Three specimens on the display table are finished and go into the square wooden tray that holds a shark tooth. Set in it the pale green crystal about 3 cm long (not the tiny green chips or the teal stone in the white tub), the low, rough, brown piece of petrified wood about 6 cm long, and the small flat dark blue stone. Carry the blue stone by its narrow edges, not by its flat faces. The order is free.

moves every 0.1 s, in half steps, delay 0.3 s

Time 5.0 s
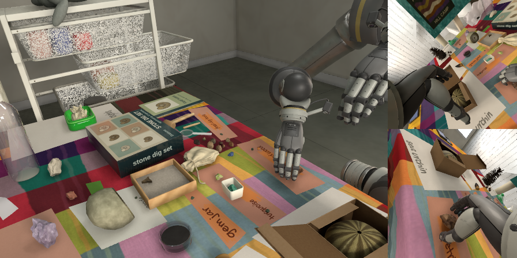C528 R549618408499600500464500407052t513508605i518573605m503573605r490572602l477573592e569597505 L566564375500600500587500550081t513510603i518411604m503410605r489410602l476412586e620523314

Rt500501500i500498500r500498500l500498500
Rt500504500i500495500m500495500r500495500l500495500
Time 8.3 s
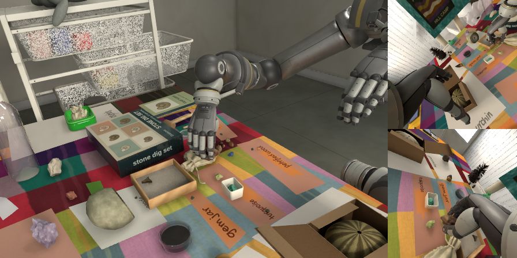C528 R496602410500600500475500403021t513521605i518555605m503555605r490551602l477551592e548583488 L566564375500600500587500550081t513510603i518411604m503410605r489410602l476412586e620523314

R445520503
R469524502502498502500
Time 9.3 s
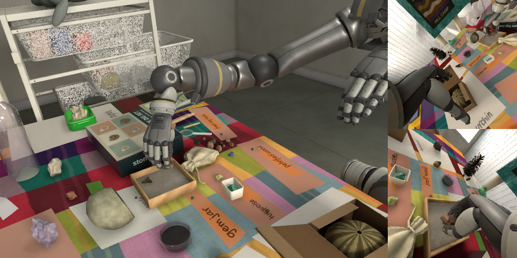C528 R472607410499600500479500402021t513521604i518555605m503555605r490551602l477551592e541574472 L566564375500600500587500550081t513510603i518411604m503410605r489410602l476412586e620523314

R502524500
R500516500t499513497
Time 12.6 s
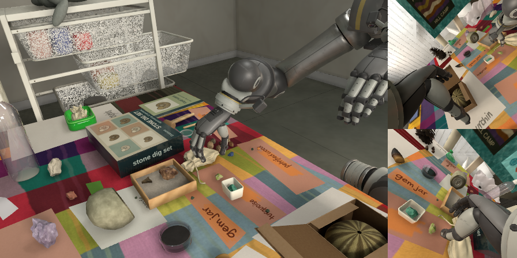C528 R501605410499600500407499464040t513513605i518566606m503565605r489566603l476567592e553591485 L566564375500600500587500550081t513510603i518411604m503410605r489410602l476412586e620523314

hold
R500500500500500500500
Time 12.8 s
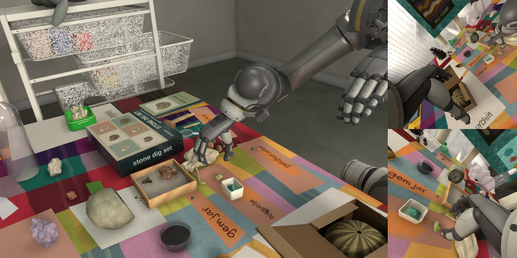C528 R502609409499600500403499477040t513513605i518566606m503565605r489566603l476567592e555593483 L566564375500600500587500550081t513510603i518411604m503410605r489410602l476412586e620523314

hold
Rt499497500i499503500m501497499r500499499
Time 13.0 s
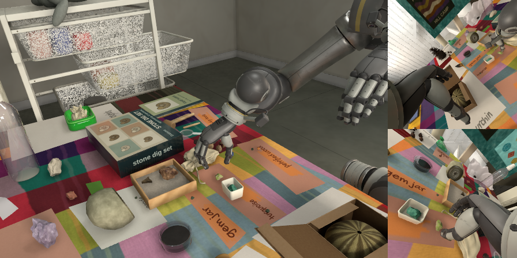C528 R502610410499600500402499479040t513513605i518566606m503565605r489566603l476567592e555594483 L566564375500600500587500550081t513510603i518411604m503410605r489410602l476412586e620523314

Rt500490501i498511501m501483490r500488495l501495500
Rt500482500i496518500m501473473r501474481l504479493
Rt500480498i496519498m501477465r502471465l506466476
Rt500485498m501488472r502480463l504472463
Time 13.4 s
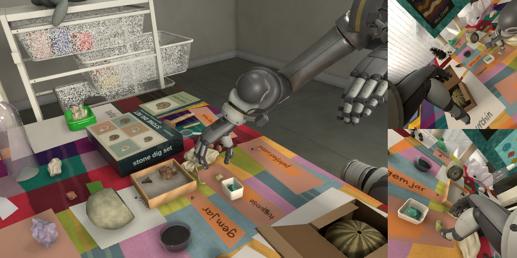C528 R502610410499600500402499480040t513513605i518566606m503565605r489565602l476567592e555594483 L566564375500600500587500550081t513510603i518411604m503410605r489410602l476412586e620523314

Rm501497483r501493474l502487466
Rl500498481
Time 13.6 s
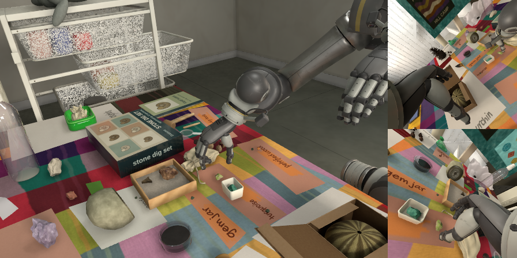C528 R502610410499600500402499480046t513504606i516577607m504548594r489553596l478560591e555594483 L566564375500600500587500550081t513510603i518411604m503410605r489410602l476412586e620523314

Rm500500496r500500495l501500495
Rm500500498r500501497l501500498
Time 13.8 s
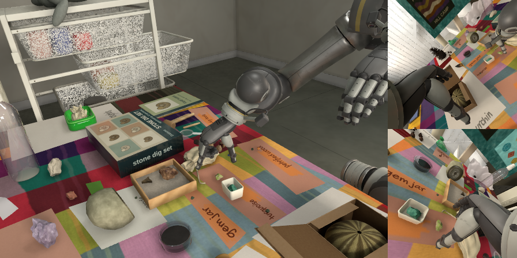C528 R502610410499600500402499480057t513493604i514587605m504537571r491534570l482534570e555594483 L566564375500600500587500550081t513510603i518411604m503410605r489410602l476412586e620523314

Rr500500498
Rt500506501i499498500r500500498
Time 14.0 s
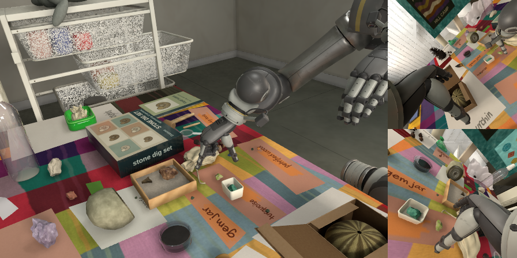C528 R502610410499600500402499480059t513490603i513587605m505537565r491533560l482532554e555594483 L566564375500600500587500550081t513510603i518411604m503410605r489410602l476412586e620523314

Rt500509500i499495501
R500502500500498500500t500511496i500492497
R500504500t500511490i500492492
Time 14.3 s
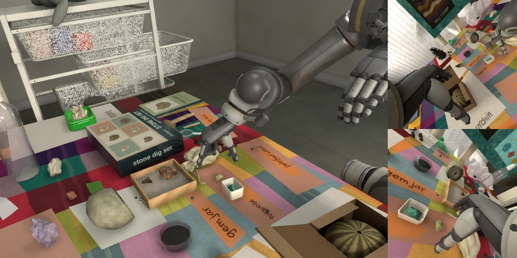C528 R502610410499600500402499480060t513489603i513587605m505537563r491534557l482532551e555594483 L566564375500600500587500550081t513510603i518411604m503410605r489410602l476412586e620523314

R502506500500496498500t500511488i500493489
Rt500511490i500493487
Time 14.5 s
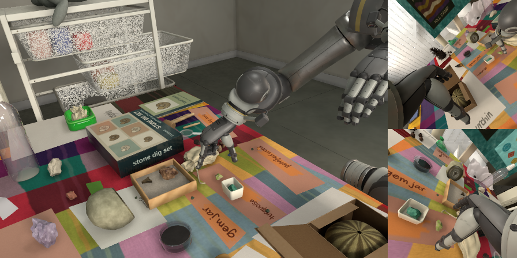C528 R502610410499600500402499480053t513494604i513583606m505537562r491534556l483532550e555594483 L566564375500600500587500550081t513510603i518411604m503410605r489410602l476412586e620523314

R500504500500498500500t500511494i500492492
R500504500500496502500t500503498i501491496
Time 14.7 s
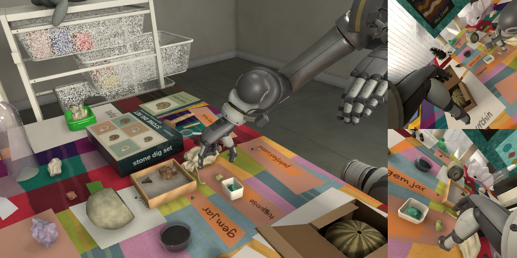C528 R502610410499600500402499479042t513502600i513576604m505537562r491534556l483532550e555594483 L566564375500600500587500550081t513510603i518411604m503410605r489410602l476412586e620523314

R500504502500496500500t500503499i500496499
R500504502
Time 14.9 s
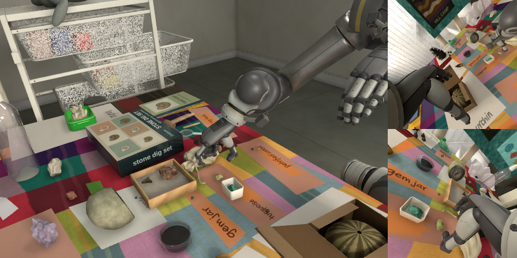C528 R502611409500600500403500477033t513509593i513572595m505537562r491534556l483532550e555594483 L566564375500600500587500550081t513510603i518411604m503410605r489410602l476412586e620523314

R500504500500498500500t500505499i500497499m500500499l500500499
R500504500500496500500t500499500i500499500m501500500
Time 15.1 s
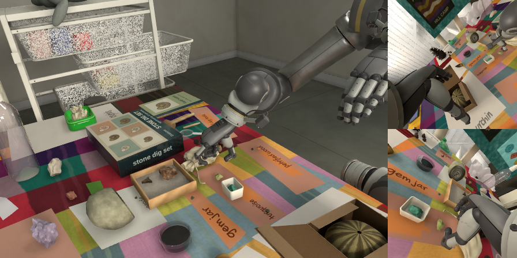C528 R502611409499600500403499476025t513514590i513566591m505537562r491534556l483532550e556594484 L566564375500600500587500550081t513510603i518411604m503410605r489410602l476412586e620523314

R500504500500496500500t501500500m500500501
R500516500t501504500i501494499m500500499r500500499
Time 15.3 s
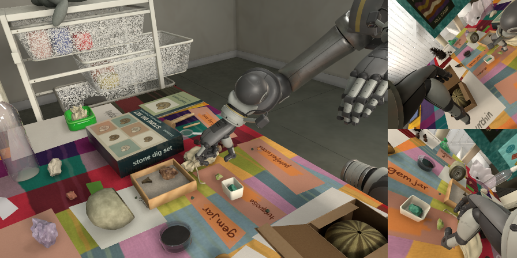C528 R502612410500600500403500475024t513514590i513565591m505537562r491534556l483532550e556594484 L566564375500600500587500550081t513510603i518411604m503410605r489410602l476412586e620523314

R500528500t500499500i500499500m499500500r500501500l500500501
R500538500t500501500i500499500r500501500
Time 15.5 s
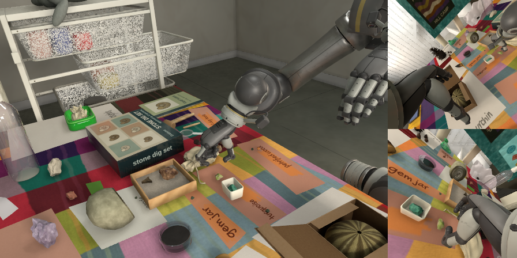C528 R502612410500600500404500474021t513516590i514563591m505537562r491534555l482532550e556594485 L566564375500600500587500550081t513510603i518411604m503410605r489410602l476412586e620523314

R500542500t500499500i500503501m500500501r500500501
R502536500
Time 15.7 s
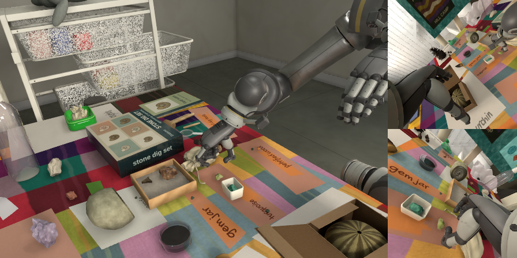C528 R502613410500600500404500473021t514516590i514562591m505537562r491534555l482532550e556595485 L566564375500600500587500550081t513510603i518411604m503410605r489410602l476412586e620523314

R500524500e503502504
R500512500
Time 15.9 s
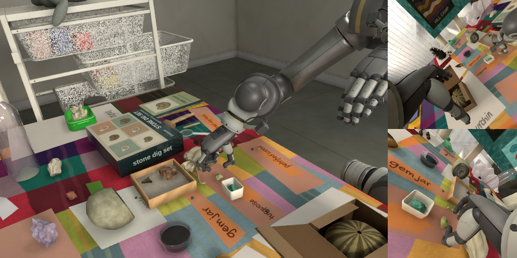C528 R502617410500600500404500473020t514516590i514561591m505537562r492534555l482532550e558596485 L566564375500600500587500550081t513510603i518411604m503410605r489410602l476412586e620523314

hold
Ri499500500
